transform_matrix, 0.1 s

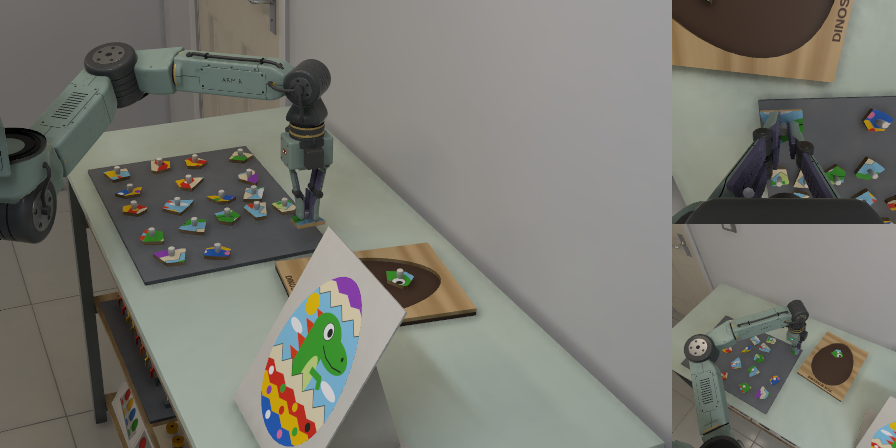R 746 49 905, 0 0 -100, -100 2 0, 9. Base. Camera 126 -1505 1766, 35 81 -47, 92 -39 2
matrix: -0.024 -1.000 -0.004 0.746 -1.000 0.024 -0.004 0.049 0.004 0.004 -1.000 0.905; gripper: 0.009
base: 0.000 0.000 0.000

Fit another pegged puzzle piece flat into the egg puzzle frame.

matrix: -0.197 -0.980 -0.005 0.752 -0.980 0.197 -0.003 0.024 0.004 0.004 -1.000 0.905; gripper: 0.000
